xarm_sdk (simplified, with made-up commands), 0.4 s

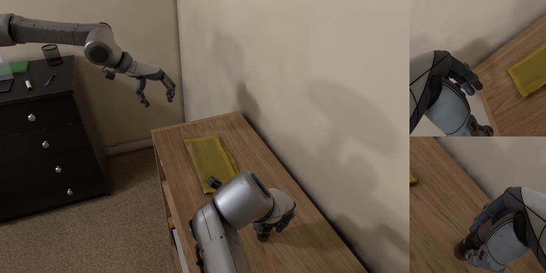R 705 24 55, 0 0 -100, 95 31 0, 25, tips 15 31 134, 25 72 135, 7 72 135, -11 66 131. L 559 496 153, 14 0 -99, -99 4 -14, 59, tips 13 -13 134, 24 -88 135, 7 -88 135, -11 -89 132. Camera 453 -273 627, 25 73 -64, 94 -33 -1
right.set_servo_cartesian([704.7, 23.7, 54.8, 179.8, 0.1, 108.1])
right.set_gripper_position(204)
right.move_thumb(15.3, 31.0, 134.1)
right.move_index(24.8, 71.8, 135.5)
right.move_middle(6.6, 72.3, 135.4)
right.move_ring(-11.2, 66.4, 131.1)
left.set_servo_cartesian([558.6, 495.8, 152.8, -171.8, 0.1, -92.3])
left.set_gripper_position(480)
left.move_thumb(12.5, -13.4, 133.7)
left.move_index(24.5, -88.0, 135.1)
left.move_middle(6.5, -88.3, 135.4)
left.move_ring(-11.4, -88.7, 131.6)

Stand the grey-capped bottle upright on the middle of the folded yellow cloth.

right.set_servo_cartesian([702.2, 47.8, 96.0, 179.9, -0.4, 108.6])
right.set_gripper_position(82)
right.move_thumb(16.2, 40.3, 132.1)
right.move_index(24.1, 67.2, 134.5)
right.move_middle(6.6, 68.2, 134.1)
right.move_ring(-11.2, 66.8, 131.2)
left.set_servo_cartesian([558.8, 495.7, 152.7, -171.8, 0.1, -92.3])
left.set_gripper_position(481)
left.move_thumb(12.4, -13.7, 133.7)
left.move_index(25.2, -88.9, 135.8)
left.move_middle(6.9, -88.4, 134.9)
left.move_ring(-11.4, -88.5, 131.6)
